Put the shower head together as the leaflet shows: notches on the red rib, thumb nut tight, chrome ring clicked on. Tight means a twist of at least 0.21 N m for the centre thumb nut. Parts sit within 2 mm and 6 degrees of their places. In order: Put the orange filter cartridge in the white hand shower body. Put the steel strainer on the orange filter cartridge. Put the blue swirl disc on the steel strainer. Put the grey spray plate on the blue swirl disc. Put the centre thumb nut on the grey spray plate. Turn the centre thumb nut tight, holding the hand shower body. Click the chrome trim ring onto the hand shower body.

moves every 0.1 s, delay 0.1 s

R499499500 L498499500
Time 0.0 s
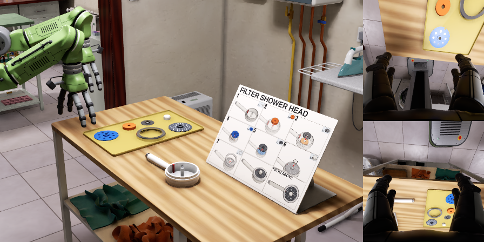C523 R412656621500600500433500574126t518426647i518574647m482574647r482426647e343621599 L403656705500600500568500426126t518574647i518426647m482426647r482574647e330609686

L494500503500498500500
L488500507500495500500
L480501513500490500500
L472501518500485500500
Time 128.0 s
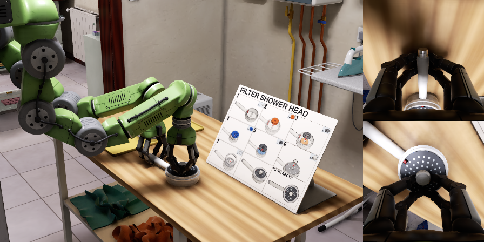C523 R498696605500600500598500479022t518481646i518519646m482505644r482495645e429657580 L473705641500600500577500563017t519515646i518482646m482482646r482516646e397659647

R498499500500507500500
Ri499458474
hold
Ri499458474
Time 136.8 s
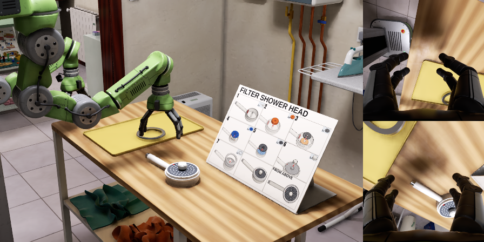C523 R481686651500600500598500478120t518432647i518568647m482568647r482432647e420651613 L392685704500600500562500578062t519539647i518461646m482461647r482539647e330650668

hold
hold
hold
hold
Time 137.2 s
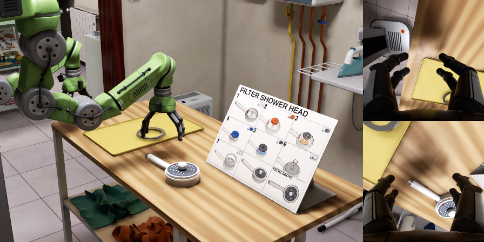C523 R481686652500600499598500478120t518432647i518568647m482568647r482432647e420651613 L392685705500600500562500578062t519539647i518461646m482461647r482539647e330650668

R500499497501500500500
R500500498500500500500
R498501506500497500500
R495502516500494500500
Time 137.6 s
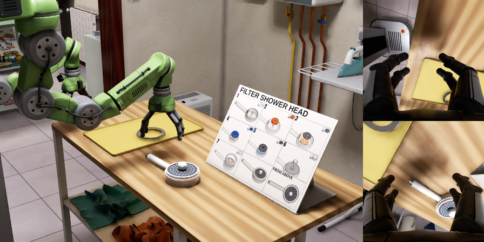C523 R481686651500600500598500479120t518432647i518568647m482568647r482432647e420651614 L392685704500600500562500578062t519539647i518461646m482461647r482539647e330650668

R491503529500488500500e501499511
R487505539500484500500e502498515
R485506545500481500500e503498520
R485507548500480500500
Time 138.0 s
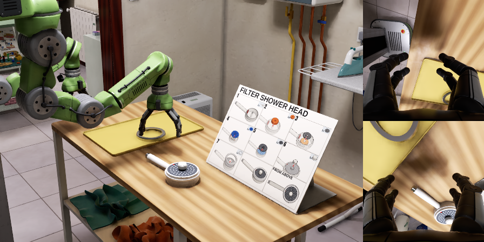C523 R477688664500600499600500496120t518432647i518568647m482568647r482432647e421651620 L392685705500600500562500578062t519539647i518461646m482461647r482539647e330650668

R485506549501479500500
R485506549501479500500
R485506546501480500500
R486506542501482500500
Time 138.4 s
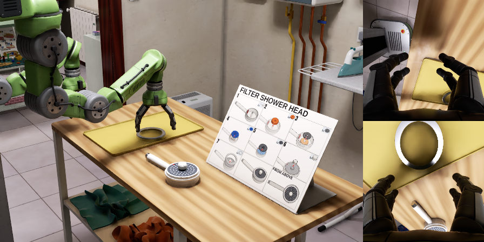C523 R471691684499600498597501526120t518432647i518568647m482568647r482432647e423650630 L392685705500600500562500578062t519539647i518461646m482461647r482539647e330650668

R489507533502486499500
R493508523502490499500
R496511512501494500500
R498513505
